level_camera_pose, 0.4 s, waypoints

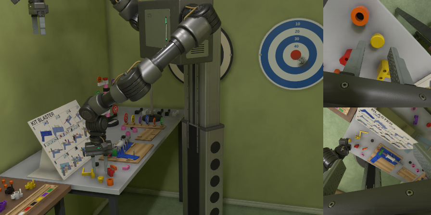R -530 74 1638, 0 100 0, -52 0 85, 110. L -282 655 1486, 0 100 0, -97 0 -23, 37. Base. Camera 716, -1 25 97, 100 3 0
R367519660500600500448500585110 L430664621500600500403500477037 B500500500

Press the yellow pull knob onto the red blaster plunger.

L430673621500600500403500476037
